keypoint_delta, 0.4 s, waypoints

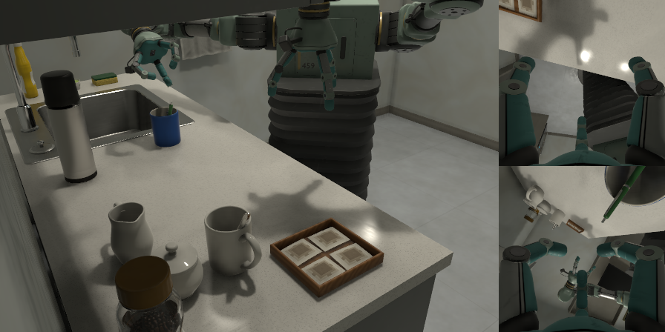R -229 301 1089, 46 52 -72, 81 8 58, 49, tips 0 -32 134, 28 16 133, -29 17 133. L 120 277 854, 0 100 0, -98 0 21, 142, tips 0 82 147, 71 -41 147, -71 -41 147. Camera 505, -1 47 88, 100 3 0

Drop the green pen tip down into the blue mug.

R499442499506501504498499500t500499501i500500500m500500500 L500500500500500500500500500
